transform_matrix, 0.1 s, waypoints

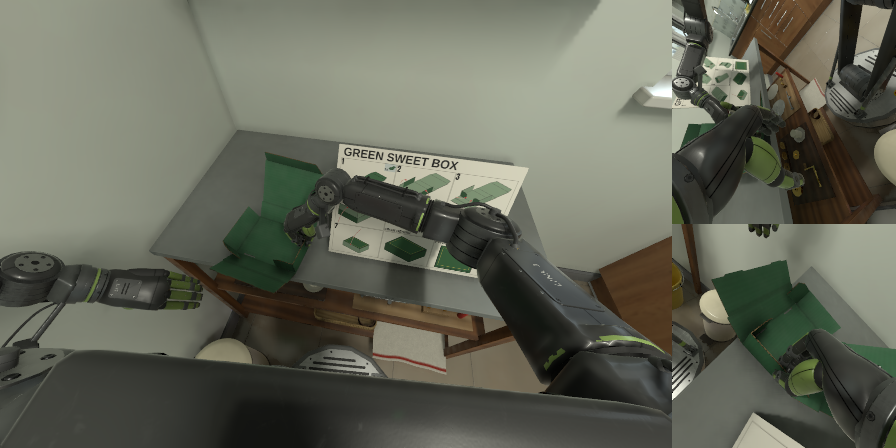R 422 125 859, -4 -11 -99, -3 99 -11, 0, tips 19 40 123, 22 52 125, 4 47 123, -11 43 120, -27 49 109. L 222 384 900, 24 0 -97, -2 100 0, 81, tips 15 1 124, 21 -95 125, 4 -95 125, -13 -95 122, -27 -93 108. Base. Head 5 55. Camera 91 8 1434, 57 5 -82, 9 -100 0
right matrix: -0.999 -0.029 -0.039 0.422 -0.024 0.993 -0.113 0.125 0.042 -0.112 -0.993 0.859; gripper: 0.000; thumb: 0.019 0.040 0.123; index: 0.022 0.052 0.125; middle: 0.004 0.047 0.123; ring: -0.011 0.043 0.120; little: -0.027 0.049 0.109
left matrix: -0.970 -0.017 0.244 0.222 -0.017 1.000 0.004 0.384 -0.244 0.000 -0.970 0.900; gripper: 0.081; thumb: 0.015 0.001 0.124; index: 0.021 -0.095 0.125; middle: 0.004 -0.095 0.125; ring: -0.013 -0.095 0.122; little: -0.027 -0.093 0.108
base: 0.000 0.000 0.000
head: 0.086 0.961

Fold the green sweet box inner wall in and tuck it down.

right matrix: -0.999 -0.017 -0.046 0.422 -0.011 0.993 -0.120 0.123 0.048 -0.119 -0.992 0.849; thumb: 0.020 0.074 0.104; index: 0.019 0.031 0.115; middle: 0.005 0.041 0.120; ring: -0.011 0.042 0.118
left matrix: -0.964 0.076 0.256 0.238 0.070 0.997 -0.030 0.384 -0.258 -0.011 -0.966 0.866; little: -0.028 -0.095 0.107
head: 0.076 0.960
